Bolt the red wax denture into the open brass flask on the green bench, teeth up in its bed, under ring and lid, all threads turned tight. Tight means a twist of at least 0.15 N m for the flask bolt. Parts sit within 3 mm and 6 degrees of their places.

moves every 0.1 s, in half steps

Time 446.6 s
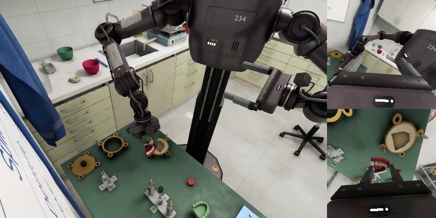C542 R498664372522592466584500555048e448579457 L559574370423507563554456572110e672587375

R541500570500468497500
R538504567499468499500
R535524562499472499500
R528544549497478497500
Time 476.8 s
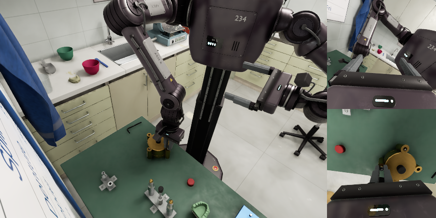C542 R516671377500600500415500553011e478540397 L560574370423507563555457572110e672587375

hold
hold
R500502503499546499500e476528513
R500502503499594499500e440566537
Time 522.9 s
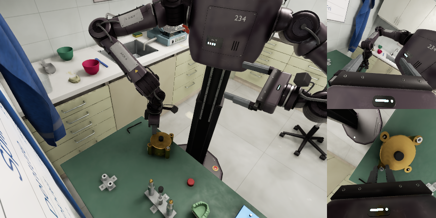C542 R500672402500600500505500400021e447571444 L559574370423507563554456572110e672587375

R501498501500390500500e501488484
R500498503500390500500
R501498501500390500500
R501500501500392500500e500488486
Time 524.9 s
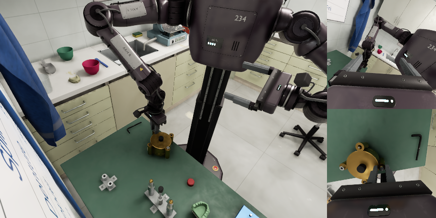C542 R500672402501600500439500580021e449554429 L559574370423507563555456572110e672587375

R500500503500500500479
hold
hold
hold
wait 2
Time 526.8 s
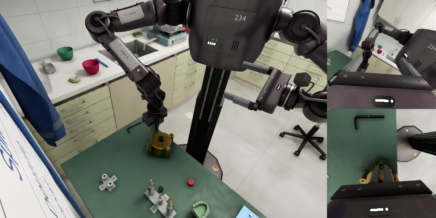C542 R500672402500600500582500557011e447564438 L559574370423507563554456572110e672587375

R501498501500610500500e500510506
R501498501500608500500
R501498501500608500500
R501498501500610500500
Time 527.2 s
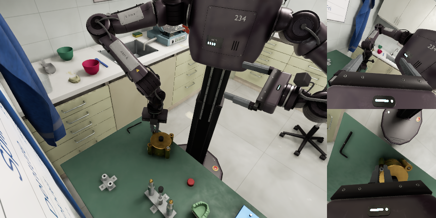C542 R500672402500600500597500478011e447567441 L559574370423507563554456572110e672587375

R501498501500610500500
R501498501500610500500e500510506
R501498501500608500500
R501498501500608500500
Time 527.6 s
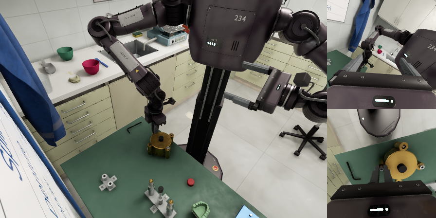C542 R500672403500600500549500413011e447570443 L559574370423507563554456572110e672587375

R501498501500610500500e500508506
R501498501500610500500
R501498501500608500500
R501498501499610499500
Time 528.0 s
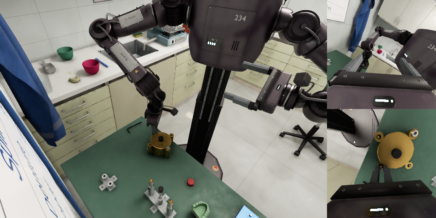C542 R500672403500600500468500405011e447572445 L559574370423507563554457572110e672587375

R501498501500610500500e500508506
R501498501500610500500
R501498501499610499500
R501498501500610500500
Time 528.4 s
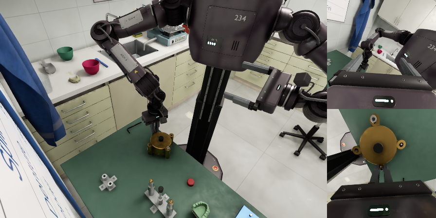C542 R500672403500600500408500461011e448574447 L559574370423507563554456572110e672587375

R501498501500608500500e501506501
R501498501499608499500
R501498501500602500510
R500498500500564500500
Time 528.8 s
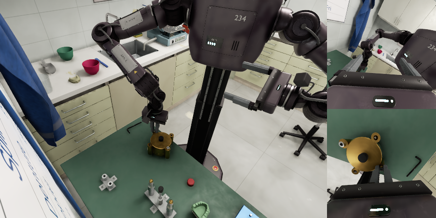C542 R500672403500600500408500540011e448577448 L559574370423507563554456572110e672587375

hold
hold
hold
R500500503500500500500
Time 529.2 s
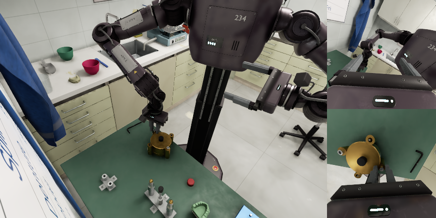C542 R500672402500600500412500548021e448577448 L559574370423507563554456572110e672587375

hold
hold
hold
hold
R500498503500454500500
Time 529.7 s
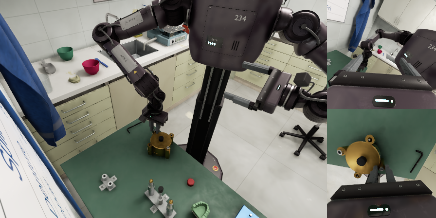C542 R500672402500600500410500544021e448577448 L559574370423507563554457572110e672587375

R500498503500408500500
R501500501500392500500e496488487
R501500501499390499500
R501498501500390500500
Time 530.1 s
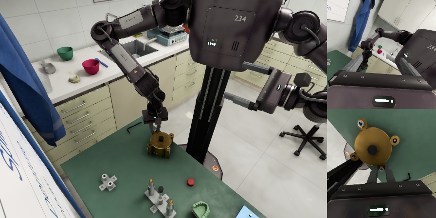C542 R500672402500600500407500464021e448575447 L559574370423507563554456572110e672587375

R500498503500392500500
R500498503500392500500e498486487
R500500503499390501500
R501500501497390500500
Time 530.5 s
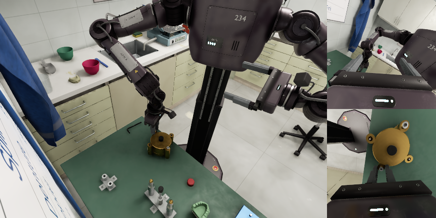C542 R500672403500600500464500407021e447572445 L559574370423507563555457572110e672587375

R503500503500390500500
R501498501500390500500e498486484
R500498503500392500500
R500498503500392500500
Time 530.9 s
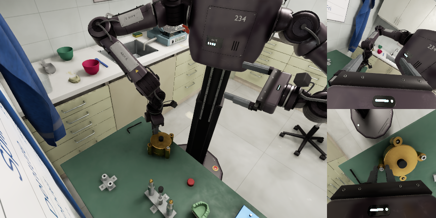C542 R500672403500600500545500411021e447570443 L559574370423507563554456572110e672587375

R500500503500390500500
R501498501500390500500e501488484
R500498503500390500500
R500498503499390499500
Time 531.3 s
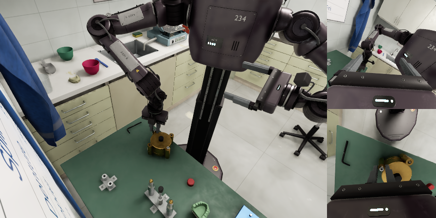C542 R500672403500600500597500474021e447567441 L559574370423507563554457572110e672587375

R501500501499392499500e500482486
R501500501499390501500
R500498503499390501500
R500498503500392500500
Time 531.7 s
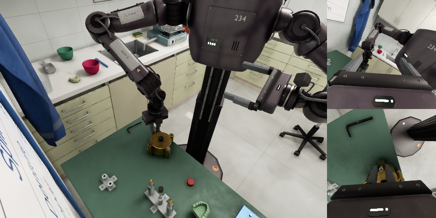C542 R501672403500600500584500554021e447564438 L559574370423507563554456572110e672587375

R500500503500392500500
R501500501500390500500e504482479
R501498501500390500500
R499498501500392500500
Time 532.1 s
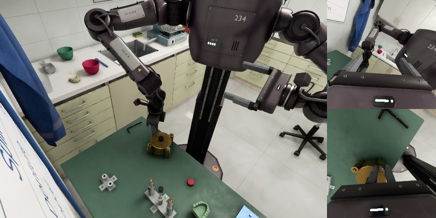C542 R501672403500600500516500599021e447560435 L559574370423507563554456572110e672587375

R500500503500394500500
R500500503500402500500
R501498504500414500500e507484481
R501498501500430500500e509468467
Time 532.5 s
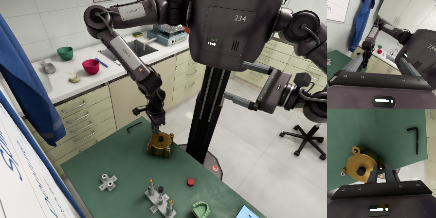C542 R501672403500600500448500585021e448557432 L559574370423507563554456572110e672587375

R501498501500464500500
R499498501500490500500
R500500503
R500500503500502500478
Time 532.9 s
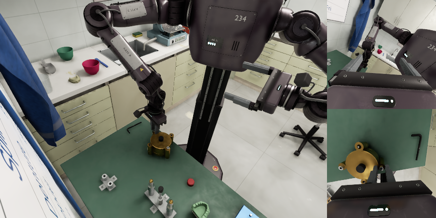C542 R501672403500600500440500580021e449554429 L559574370423507563554456572110e672587375

hold
hold
hold
hold
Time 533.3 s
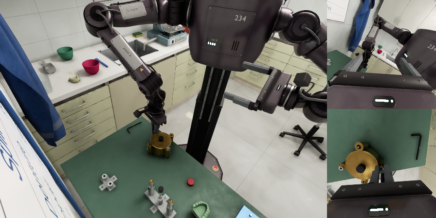C542 R501672403500600500440500580011e449554429 L559574370423507563554456572110e672587375

hold
hold
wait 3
R500498503500546500500
R500498503500592500500e492528526
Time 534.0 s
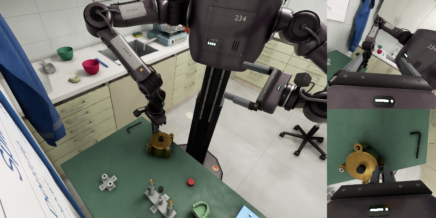C542 R501672403500600500452500588011e449555430 L559574370423507563554456572110e672587375

R500500503500608500500
R500500503500608500500
R500500503500608500500
R499500504500610500500
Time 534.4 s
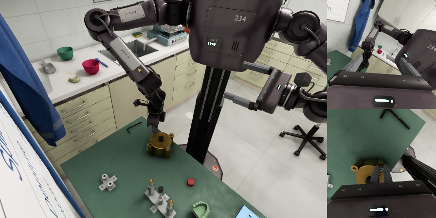C542 R501672402500600500532500595011e447561435 L559574370423507563554457572110e672587375

R499500504500610500500
R500500506500610500500
R500500506500610500500e497508509
R500500506500608500500
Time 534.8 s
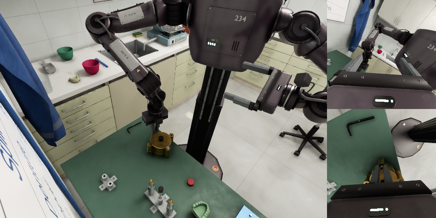C542 R501672403500600500592500539011e447564439 L559574370423507563554457572110e672587375

R500500503500610500500
R501500504500610500500
R501500504500608500500
R501500504500608500500
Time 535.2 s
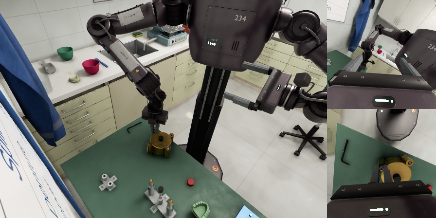C542 R500672403500600500591500458011e447568441 L559574370423507563554456572110e672587375

R501500501500610500500e499508504
R501500501500610500500
R503500503500608500500
R501500501500610500500
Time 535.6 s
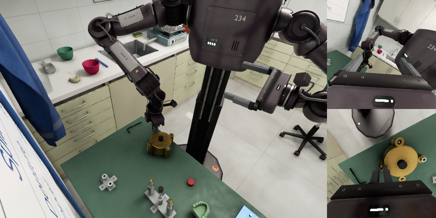C542 R500672403500600500529500404011e447570444 L559574370423507563554456572110e672587375

R503500500500610500500e501512504
R503500500500610500500
R503500500499608499500
R503500500499608499500e501506504
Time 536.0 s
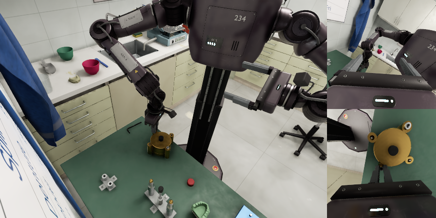C542 R500672403500600500449500414011e447573446 L559574370423507563554456572110e672587375

R501500499499610499500
R501500499499610499500
R501500499500610500500
R501500499500610500500
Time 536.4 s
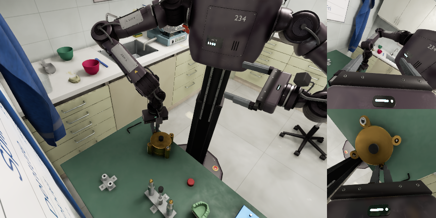C542 R500672403500600500402500481011e448575447 L559574370423507563554457572110e672587375

R500500497499610499500e504508504
R500500497500602500510
R500500497500564500500
hold
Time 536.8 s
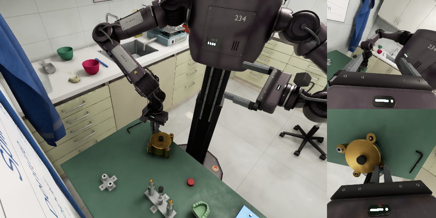C542 R501672403500600501412500547011e448577448 L559574370423507563554456572110e672587375

hold
hold
hold
hold
hold
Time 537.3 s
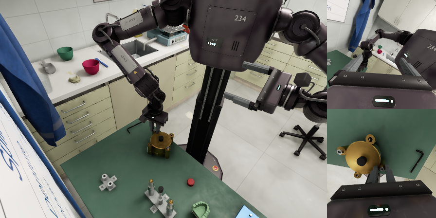C542 R501672403500600500412500548021e448577448 L559574370423507563554456572110e672587375

hold
R500498503500454500500
R500498503500408500500
R500500503499392499500e497484489
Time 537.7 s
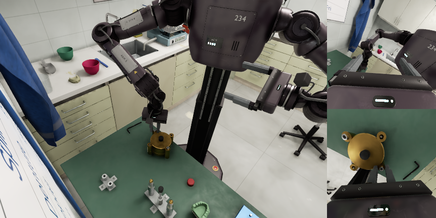C542 R501672403500600500400500505021e448576448 L559574370423507563554456572110e672587375

R501500501499390499500
R501498501499392501500
R501498501499392501500
R500498503500390500500
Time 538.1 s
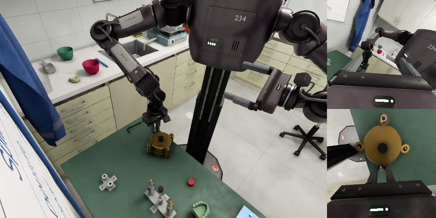C542 R501672403500600500429500430021e447574446 L559574370423507563554456572110e672587375

R500498503500390500500
R501500501500390500500e497486486
R501500501500390500500
R501498501500392500500
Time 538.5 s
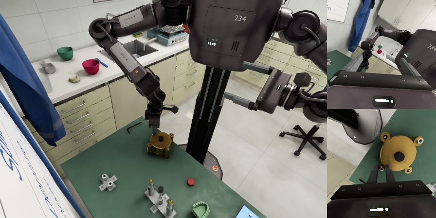C542 R501672403500600500505500400021e447571444 L559574370423507563554456572110e672587375

R500498503500392500500
R500500503500390500500e497486489
R500500503499390499500
R501498501499390499500
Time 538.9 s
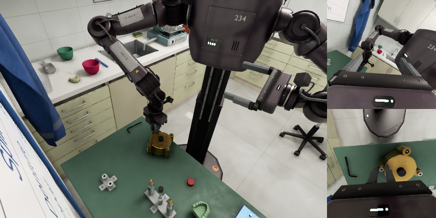C542 R501672403500600500578500437021e447569442 L559574370423507563554457572110e672587375

R500498503500390500500
R500498503499392501500e501482482
R501500501499392501500
R501500501500390500500
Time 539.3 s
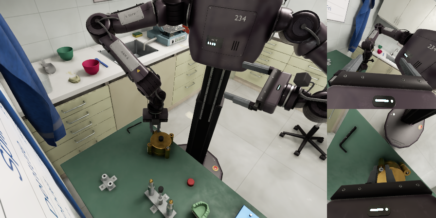C542 R501672403500600500599500515021e447566439 L559574370423507563554456572110e672587375

R500500503500390500500
R499498501500390500500
R500498503500392500500
R501498501500392500500e501480482
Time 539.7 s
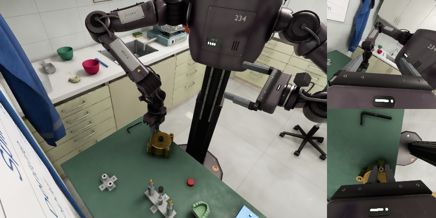C542 R501672403500600500555500584021e447563437 L559574370423507563554457572110e672587375

R501500501500390500500
R500500503500390500500
R500498503500394500500
R500498503500404500500
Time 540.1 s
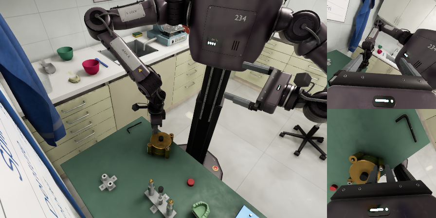C542 R501672403500600500477500597021e448559434 L559574370423507563554456572110e672587375

R500500503500416500500e505482480
R501500501500430500500e511466463
R501498501500462500500
hold
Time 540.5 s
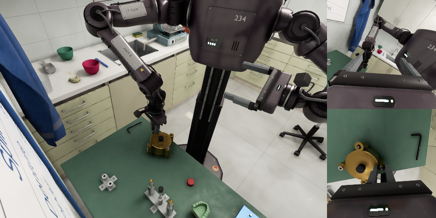C542 R501672403500600500440500580021e449554428 L559574370423507563554456572110e672587375

hold
R500500503500500500479
hold
hold
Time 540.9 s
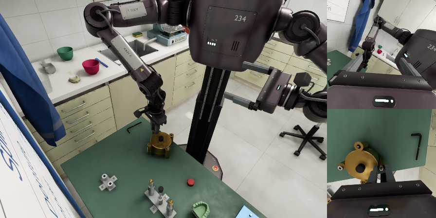C542 R501672403500600500440500580021e449554428 L559574370423507563554457572110e672587375

hold
hold
hold
hold
hold
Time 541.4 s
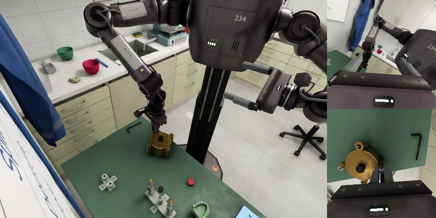C542 R501672403500600500440500580012e449554428 L559574370423507563554456572110e672587375

R500498503500546500500
R500498503500594500500e491532530
R500498503500608500500
R500498503500608500500
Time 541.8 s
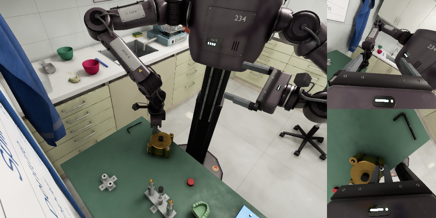C542 R501672403500600500501500600012e448559433 L559574370423507563554456572110e672587375

R499498504500608500500
R499498504500610500500
R500498503500610500500e497512511
R500498503500608500500
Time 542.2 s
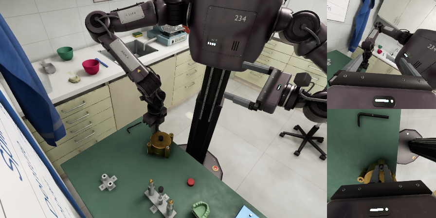C542 R501672403500600500576500566012e447563437 L559574370423507563554457572110e672587375

R501498504500608500500
R501498504500610500500
R501498504500610500500e500512508
R501498501500610500500
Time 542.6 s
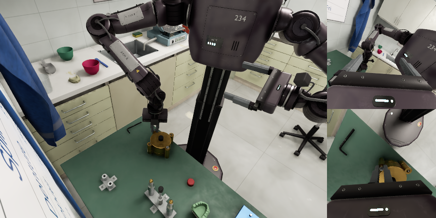C542 R500672403500600500599500488012e447566440 L559574370423507563554457572110e672587375

R501498501500608500500
R501498501500608500500
R501498501500610500500e501510504
R501498501500610500500
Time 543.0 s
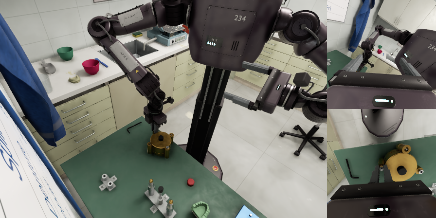C542 R500672403500600500557500418012e447569443 L559574370423507563554456572110e672587375

R503498500500610500500
R503498500500610500500
R503498500500608500500e501510504
R503498500500608500500
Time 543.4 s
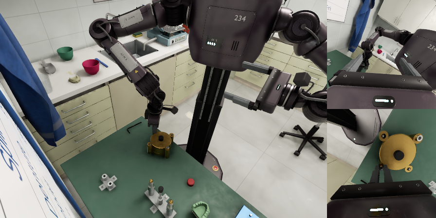C542 R500673403500600500478500402012e447572445 L559574370423507563554456572110e672587375

R503498500500610500500
R501498499500610500500e503510503
R501498499500610500500
R501498499500610500500
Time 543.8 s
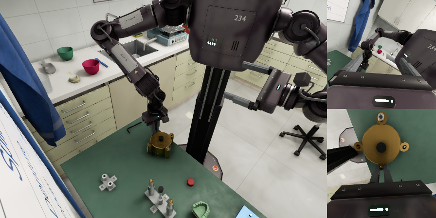C542 R500673403500600500413500452012e447574447 L559574370423507563554456572110e672587375

R503498500500610500500e503510503
R501498499500608500500
R500500500500610500500
R500500500500604500510e501508504
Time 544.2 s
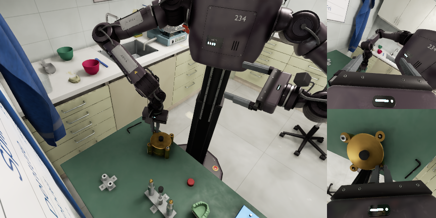C542 R501673403500600500405500531012e448577448 L559574370423507563554457572110e672587375

R499500501500564500509
R499500501500522500500
hold
hold
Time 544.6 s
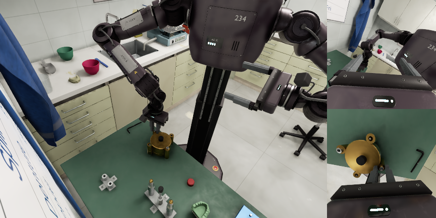C542 R501673403500600500413500549021e448577449 L559574370423507563554456572110e672587375

hold
hold
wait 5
R499500504500456500500
R499500504500414500500
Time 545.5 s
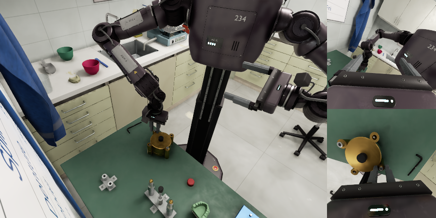C542 R500673403500600500404500527021e448577449 L559574370423507563554456572110e672587375

R501500501500400500500
R501500501500396500500e498490487
R501500501500396500500
R500500503500398500500
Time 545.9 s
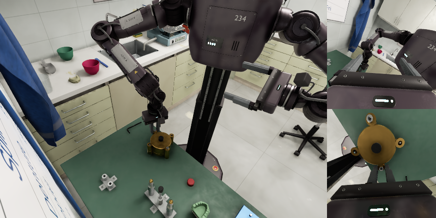C542 R501673403500600500413500451021e448575447 L559574370423507563554456572110e672587375

R501500504500398500500e498488487
R501500501500398500500
R503500500500398500500
R501500501500396500500
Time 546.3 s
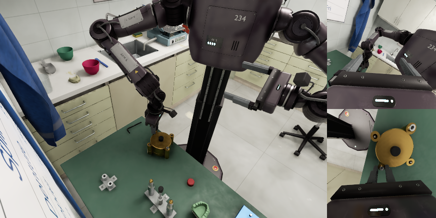C542 R500673403500600500472500404021e447572445 L559574370423507563554456572110e672587375

R501500501499396499500e501490490
R501500501499404499500
R503500503500440500500
R503500503500480500479
